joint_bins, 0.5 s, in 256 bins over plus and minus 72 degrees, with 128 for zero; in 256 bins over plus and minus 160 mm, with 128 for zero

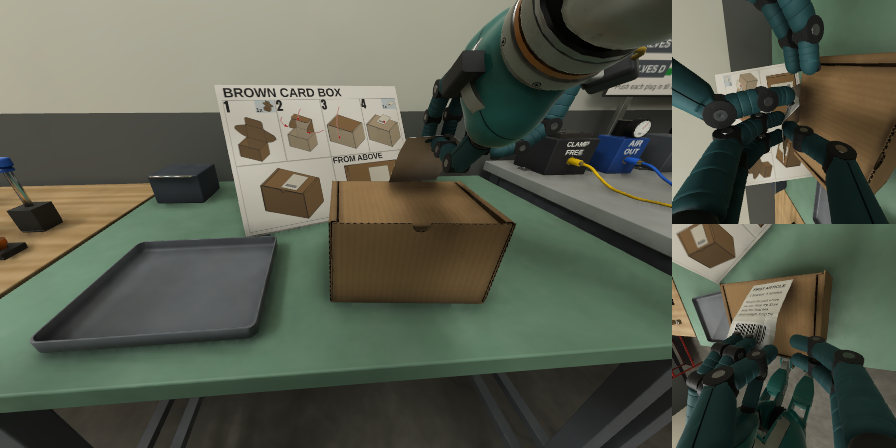R joints 70 54 -37 90 -84 92 -45, 508 -158 206, -2 44 -90, 3 -90 -44, 13, tips 0 -16 146, 12 14 146, -12 15 146. L joints 109 15 -92 100 -142 95 -63, 506 -103 207, 87 4 -50, -50 -2 -87, 0, tips 0 6 144, 12 -7 145, -12 -5 146. Torso joints 476. Base. Head 3 29. Camera 199 5 256, 88 4 -48, 5 -100 0

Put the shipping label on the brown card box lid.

128 128 128 128 128 128 128 28 128 128 128 128 128 128 128 128 128 135 120 113 130 129 128 147 0 128 128 128 128 128 128 128 128 128 127 128 128 128 128 128
